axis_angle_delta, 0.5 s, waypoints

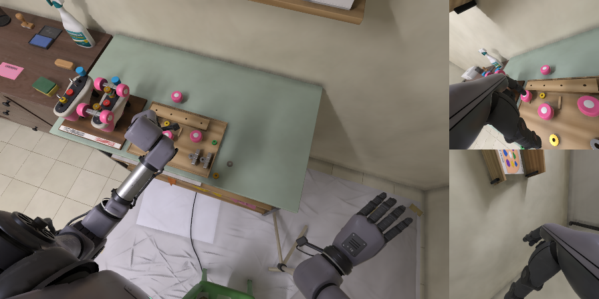R 444 -255 299, 75 -49 -44, 58 16 80, 96, tips 15 -12 123, 26 105 124, 5 106 125, -16 106 122, -40 102 103. L 367 416 162, 0 0 -100, -54 -84 0, 57, tips 15 2 125, 25 -95 125, 5 -44 74, -11 -40 66, -27 -38 60. Base. Head 33 69. Camera 207 30 869, 30 20 -93, 54 -84 0

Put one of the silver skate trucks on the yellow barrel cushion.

right position: 0.0 0.0 0.0; rotation: 0.50 0.11 0.86 0.1; index: 0.0 0.0 0.0; middle: 0.0 0.0 0.0; ring: 0.0 0.0 0.0
left position: 2.1 -11.7 -9.0; rotation: 0.00 -0.01 -1.00 35.2; gripper: 5.7; thumb: 0.0 0.0 0.0; index: 0.0 0.0 0.1; middle: 0.0 0.1 0.0; ring: 0.0 0.0 -0.1; little: 0.0 0.0 0.0
base: 0.0 0.0 0.0
head: -0.2 -0.1
